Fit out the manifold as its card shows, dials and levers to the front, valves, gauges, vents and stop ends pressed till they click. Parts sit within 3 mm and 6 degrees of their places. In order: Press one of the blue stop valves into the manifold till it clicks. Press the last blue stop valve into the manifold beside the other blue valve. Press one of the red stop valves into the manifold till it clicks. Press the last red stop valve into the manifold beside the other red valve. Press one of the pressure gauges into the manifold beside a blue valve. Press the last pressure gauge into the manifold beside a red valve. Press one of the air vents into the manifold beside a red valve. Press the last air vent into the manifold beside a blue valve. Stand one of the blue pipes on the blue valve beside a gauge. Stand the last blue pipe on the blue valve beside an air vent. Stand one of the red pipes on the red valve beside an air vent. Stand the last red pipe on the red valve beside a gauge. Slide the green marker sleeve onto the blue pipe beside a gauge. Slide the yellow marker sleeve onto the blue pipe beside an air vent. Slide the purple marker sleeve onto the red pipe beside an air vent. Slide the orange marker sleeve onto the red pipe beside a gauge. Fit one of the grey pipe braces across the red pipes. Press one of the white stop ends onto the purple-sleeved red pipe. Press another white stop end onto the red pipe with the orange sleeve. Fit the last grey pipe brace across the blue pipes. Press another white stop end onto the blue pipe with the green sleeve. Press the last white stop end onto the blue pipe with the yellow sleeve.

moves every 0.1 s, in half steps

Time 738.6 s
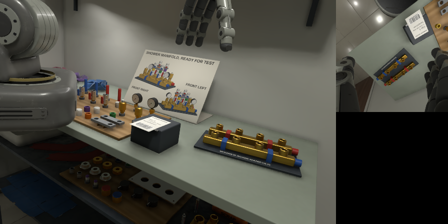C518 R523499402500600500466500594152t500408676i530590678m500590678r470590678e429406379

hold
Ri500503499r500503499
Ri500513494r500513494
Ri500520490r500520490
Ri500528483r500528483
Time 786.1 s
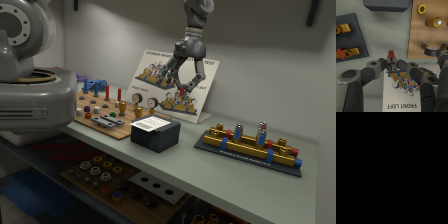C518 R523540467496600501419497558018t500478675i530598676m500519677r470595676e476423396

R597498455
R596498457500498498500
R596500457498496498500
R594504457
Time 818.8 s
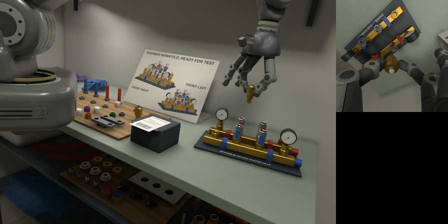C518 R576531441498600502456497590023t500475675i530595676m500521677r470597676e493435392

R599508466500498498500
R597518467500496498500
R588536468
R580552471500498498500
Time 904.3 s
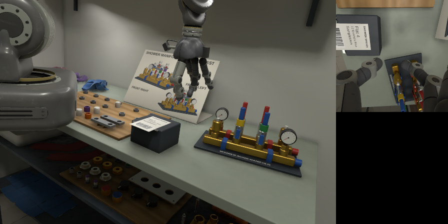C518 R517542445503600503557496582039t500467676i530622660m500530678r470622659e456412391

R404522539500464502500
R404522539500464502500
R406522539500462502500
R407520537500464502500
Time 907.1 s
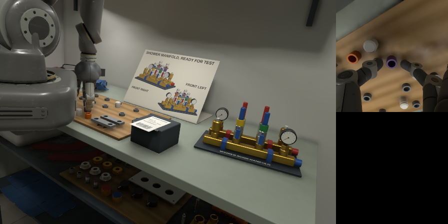C518 R426574483499600501455498589034t500470676i530621660m500527678r470623658e448424429

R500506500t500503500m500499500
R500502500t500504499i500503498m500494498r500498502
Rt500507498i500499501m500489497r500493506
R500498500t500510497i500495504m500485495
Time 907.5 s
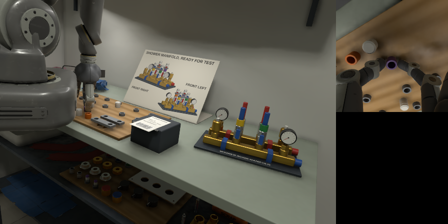C518 R426575483499600501455498589022t500475675i530622660m500520677r470622659e447425430

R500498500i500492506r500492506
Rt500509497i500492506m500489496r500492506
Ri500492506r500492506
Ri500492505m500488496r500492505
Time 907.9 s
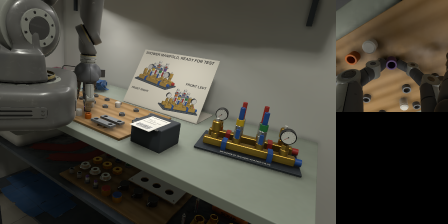C518 R426575483499600501455498589019t500477675i530613667m500519677r470613667e447425429

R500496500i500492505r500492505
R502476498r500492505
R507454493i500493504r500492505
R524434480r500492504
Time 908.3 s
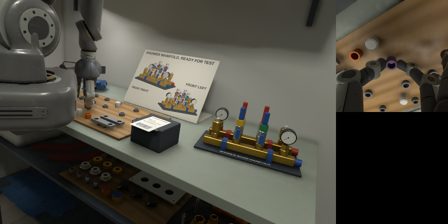C518 R426571483499600502455498589019t500477675i530605671m500519677r470604672e447422425

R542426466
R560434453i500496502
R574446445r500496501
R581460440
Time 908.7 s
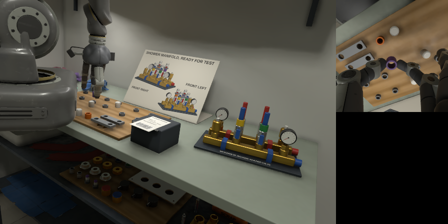C518 R436557474499600502455498589019t500477675i530599675m500519677r470597675e446413405

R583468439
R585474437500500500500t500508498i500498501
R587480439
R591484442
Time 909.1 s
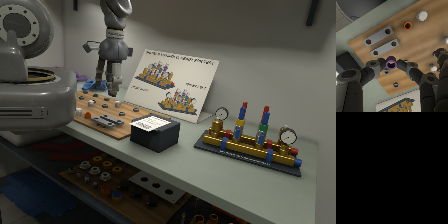C518 R457549459499600503455496589019t500477675i530597676m500519677r470594676e440408392

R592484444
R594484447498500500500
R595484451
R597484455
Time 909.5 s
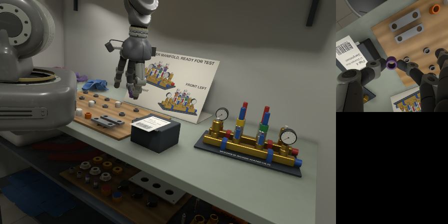C518 R478546447498600503454496589019t500477675i530597676m500519677r470594676e439408387

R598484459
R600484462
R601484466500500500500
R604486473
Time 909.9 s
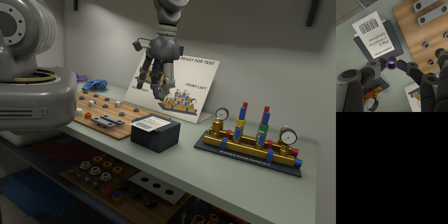C518 R500542439497600503454496589019t500477675i530597676m500519677r470594676e447409385

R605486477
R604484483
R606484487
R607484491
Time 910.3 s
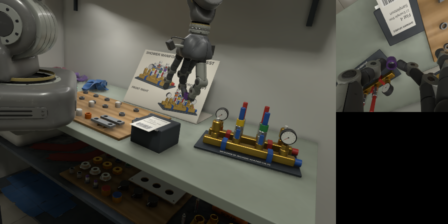C518 R524539435497600503454496589019t500477675i530597676m500519677r470594676e460413385

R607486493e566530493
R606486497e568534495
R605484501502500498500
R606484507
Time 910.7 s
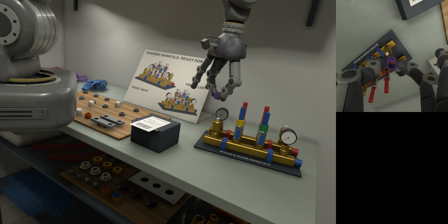C518 R547535434497600504454495589019t500477675i530597676m500519677r470594676e476420384

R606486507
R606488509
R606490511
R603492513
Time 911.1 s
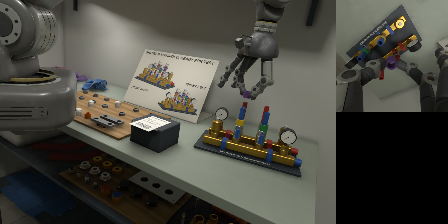C518 R571532436497600504454495589019t500477675i530597676m500519677r470594676e491432387

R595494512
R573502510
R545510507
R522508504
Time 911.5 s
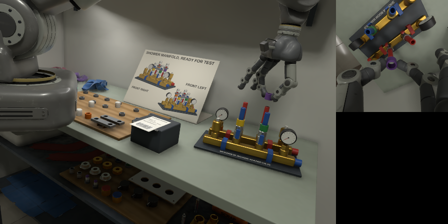C518 R587533438497600504455495589019t500477675i530597676m500519677r470594676e502446392

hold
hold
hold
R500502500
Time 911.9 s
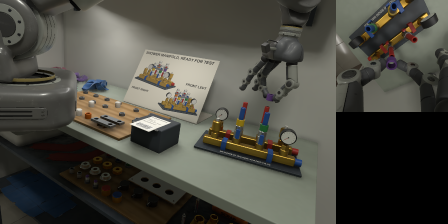C518 R588533438498600504454495589019t500477675i530597676m500519677r470594676e503446393

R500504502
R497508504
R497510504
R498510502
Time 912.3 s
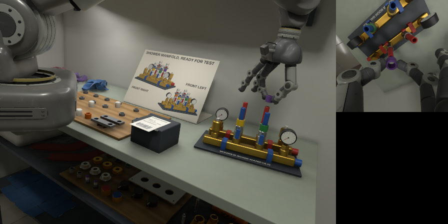C518 R588535438498600504454495589019t500477675i530597676m500519677r470594676e503446393

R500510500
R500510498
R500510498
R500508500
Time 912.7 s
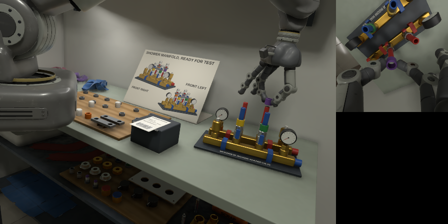C518 R588537438498600504454495589019t500477675i530597676m500519677r470594676e503447393

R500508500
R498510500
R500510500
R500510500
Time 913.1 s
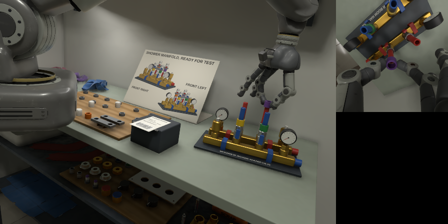C518 R588539438498600504454495589019t500477675i530597676m500519677r470594676e503447393

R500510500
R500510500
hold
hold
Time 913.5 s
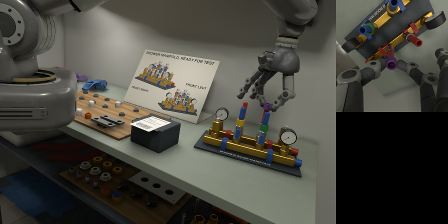C518 R588541438498600504454495589019t500477675i530597676m500519677r470594676e504448393

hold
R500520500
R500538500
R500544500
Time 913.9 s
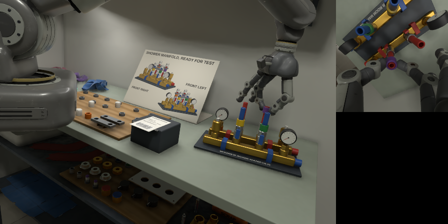C518 R588545438498600504454495589019t500477675i530597676m500519677r470594676e505449393

R500536498
R498530498
R500524498t500506498m500491497
R500514500t500502499m500497499
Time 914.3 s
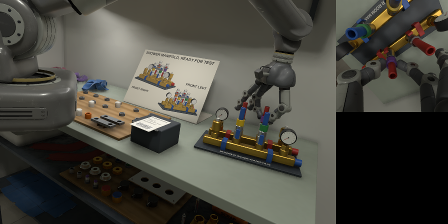C518 R588552438498600504454495589019t500477675i530597676m500519677r470594676e506452393

R500504500t500499500m500501500
Rt500498500m500502500
Rt500496500m500503500
Rt500496500m500504500
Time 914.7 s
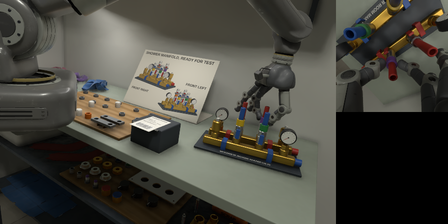C518 R588553438498600504454495589024t500475675i530597676m500522677r470594676e506452393

R500500500i500504498r500504498
Rt500497500i500515491m500504500r500515493
R500496500i500517490r500522488
R498476500i500516490m500502501r500519488
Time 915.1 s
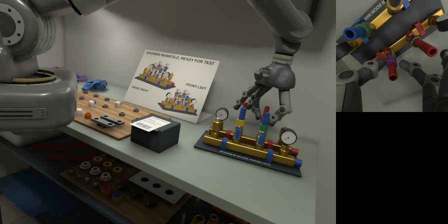C518 R588553438498600504454495589031t500472675i530605671m500526677r470603672e506452393

R496452501t500496500i500514489m500504501r500515489
R484430501i500510492r500510492
R467418505500502502500i500505496r500507494
R440426508500510500500i500505496r500504497
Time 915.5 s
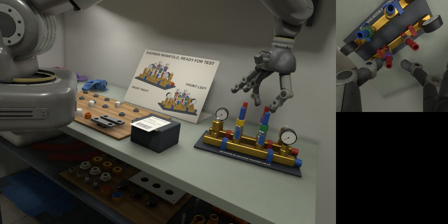C518 R584539439498600504455495589038t500468676i530621661m500529678r470622659e501444392

R417446513500516500500i500504496
R402470516500520500500
R398490518500524500500
R394508517500526500500i500504496
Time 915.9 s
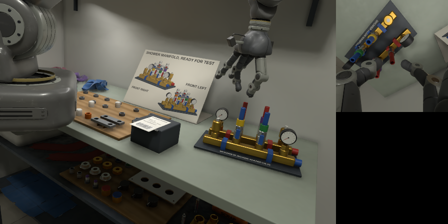C518 R567531442500600505466496594039t500467676i530621660m500530678r470625657e485428390

R394516515498526500500i500503497
R396520515498528502500
R398524516500530502500
R398526516500530500500i500503497
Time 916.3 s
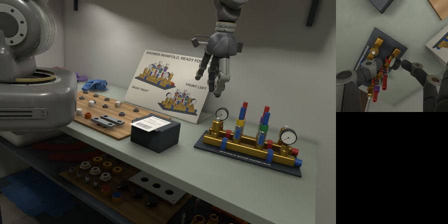C518 R541536446502600504491496599039t500467676i530620661m500530678r470625657e471419391

R396524515500530500500
R398524516500530500500i500503497
R398524516500530500500i500503497
R398524516498530500500i500503497
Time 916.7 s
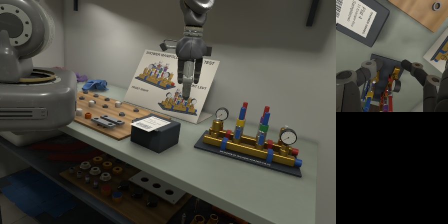C518 R518541449503600503514496599039t500467676i530618663m500530678r470625657e458413392

R398524518498530500500i500503497
R398526518500530500500i500503497
R398526516500532500500
R398524516498532500500i500505496
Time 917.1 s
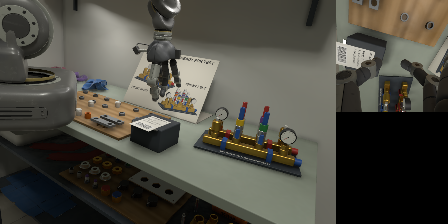C518 R495547453505600501538497593039t500467676i530616665m500530678r470625657e449411394

R398524518498530500500
R398526518500530500500
R398526516500528500500i500505496
R396526515500528500500i500505496
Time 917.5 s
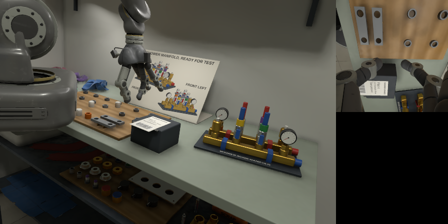C518 R472553457506600499558497582039t500467676i530621661m500530678r470625657e443410397

R398526518500528500500
R398528516498526502500
R398528516498524502500
R402528516500522500500
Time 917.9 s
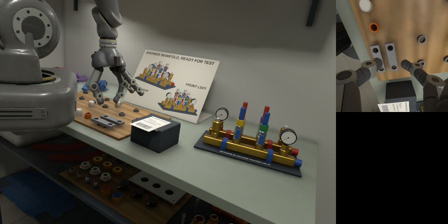C518 R450559461506600496573498568039t500467676i530625657m500530678r470625657e440411404

R408528515500518500500
R429526511500512502500
R452522506
R477514502
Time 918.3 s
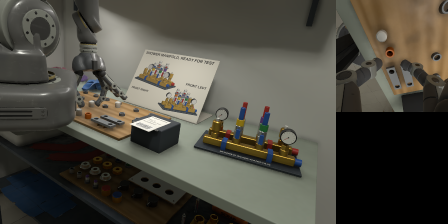C518 R433565463506600495579498561039t500467676i530625657m500530678r470625657e438414412

R494504501
hold
hold
R502518500502502500500
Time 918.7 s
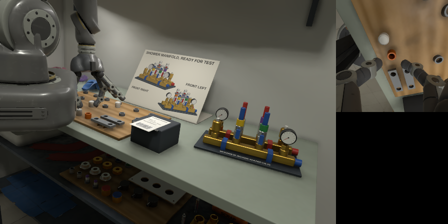C518 R433565463506600495579498561039t500467676i530625657m500530678r470625657e438414412

R502534498
R502540498
R502536500t500503500m500496500
R500524500t500504500m500495500
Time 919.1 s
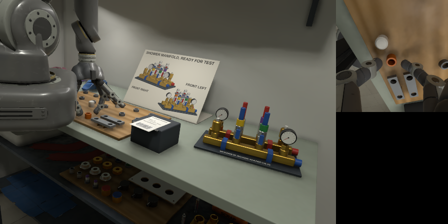C518 R433573463505600496580498560038t500468676i530625657m500529678r470625657e439418420

R500512500t500508500m500491500
R500506498500500500500t500511500m500490500
Rt500510500m500495500
Rt500504500m500495500
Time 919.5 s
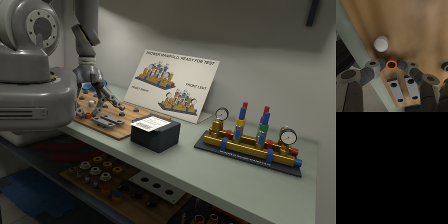C518 R433575463505600496580498560021t500476676i530625657m500520678r470625657e439418422

Rt500500499m500496499
Rt500503498i500496503m500489496r500498502
Rt500507497i500493506m500485494r500493506
R500498500t500509497i500493506m500485494r500491508
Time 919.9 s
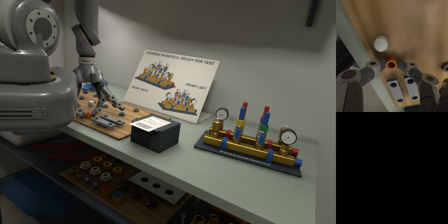C518 R433575463505600496580498560019t500476675i530621660m500518678r470622659e439418422

Ri500492506r500491507
R500496500t500509497i500492506r500492506
R500478500i500492506r500493505
R506456499i500492505r500497502
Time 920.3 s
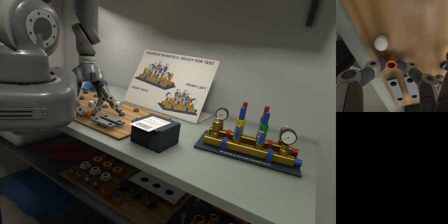C518 R433573464505600496580498560018t500477675i530612667m500518678r470609670e439417419

R537452494i500492505
R575458490i500492505
R595464487i500492505
R602466486
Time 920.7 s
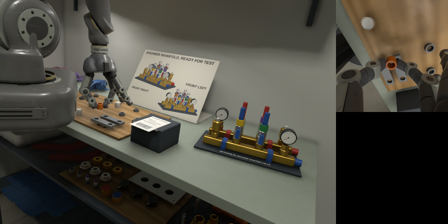C518 R447563462505600496580498560018t500477675i530603673m500518678r470606672e441413408

R602468486
R602470486
R604470487500500498500
R604470487
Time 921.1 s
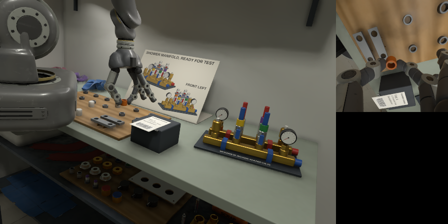C518 R470556458505600497580498560018t500477675i530599675m500518678r470606672e445412401

R602468486
R602470486
R604470487
R604470487500500498500
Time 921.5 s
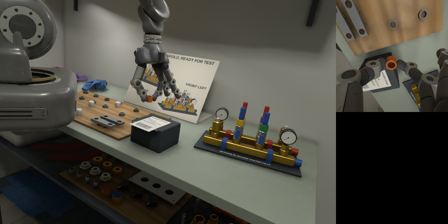C518 R493549455505600497580498560018t500477675i530599675m500518678r470606672e450412398

R602470486
R601470488
R602470486
R602470486500500498500
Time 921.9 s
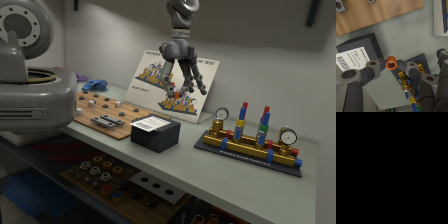C518 R515543452506600497580497560018t500477675i530599675m500518678r470606672e457414397

R602468486
R602470486
R604472487500500498500
R604472487
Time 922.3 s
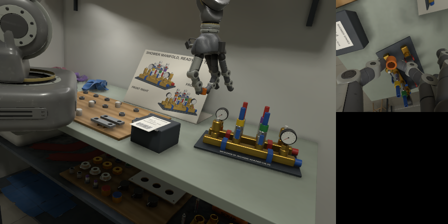C518 R538536449506600497580497560018t500477675i530599675m500518678r470606672e467418398

R604472487e553526499
R604476487
R602482486
R593490489501500496500
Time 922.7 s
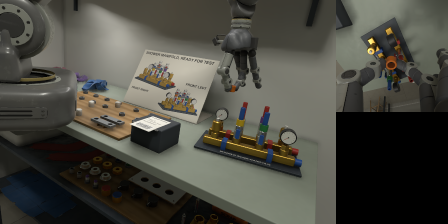C518 R561530446506600497580497560018t500477675i530599675m500518678r470605672e480425398

R568506491
R541520495500500498500
R518516499
R504506501
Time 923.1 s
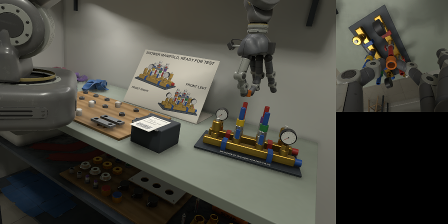C518 R572533445507600497580496560018t500477675i530599675m500518678r470605672e487431400

hold
hold
hold
R500504498
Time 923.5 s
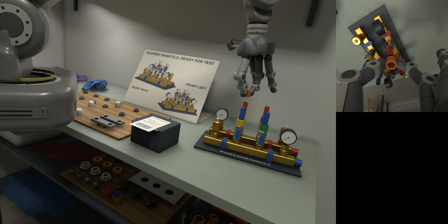C518 R572533445507600497580496560018t500477675i530599675m500518678r470605672e486431400

R501508496
R500510498
R500510500
R500510500
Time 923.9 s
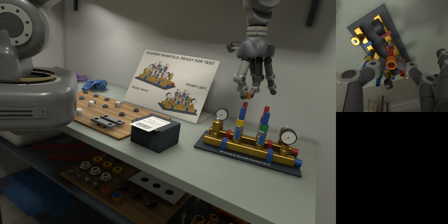C518 R572535445508600497580496560018t500477675i530599675m500518678r470605672e487431400

R500510500
R500510500
R500510500
R500510500
